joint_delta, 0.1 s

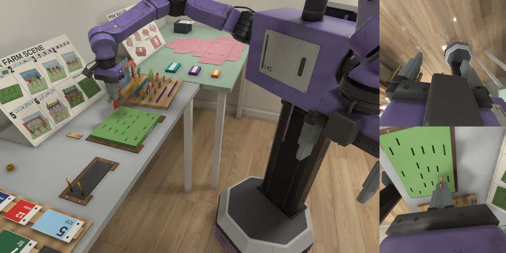R joints 119 48 45 76 88 89 -48, 579 -384 117, -1 -1 -100, 62 -79 0, 3. L joints 161 -15 -32 100 49 -87 -10, 460 365 306, 0 0 -100, 0 -100 0, 94. Torso joints 709. Base. Camera 800 476 595, -44 -67 -59, -84 55 0

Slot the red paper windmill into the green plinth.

R421386542379541492510497 L501500500500500499501500 B500500500
